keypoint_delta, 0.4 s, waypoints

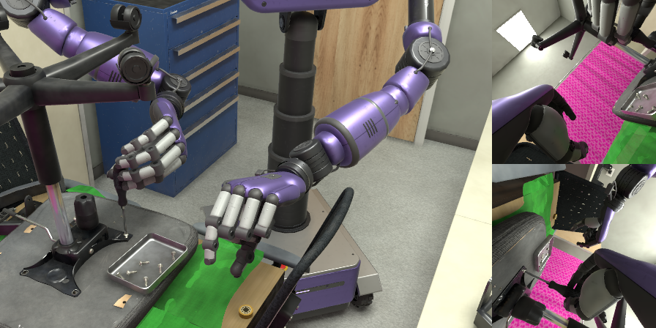R -274 696 1084, -66 20 -72, 72 -7 -69, 26, tips 26 55 218, 36 107 219, 7 108 219, -21 102 213, -48 106 191. L -24 759 866, -33 66 -68, 53 72 44, 45, tips 27 -33 218, 27 -132 220, 11 -76 130, -17 -70 116, -37 -68 104. Camera 1605, 1 52 86, 100 -2 0

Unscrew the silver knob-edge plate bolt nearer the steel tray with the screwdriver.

R457501523577501434568503473t501528491i499483495m500490496r500500500 L500500500t500500500i500500500m500500500r500499500l500499500
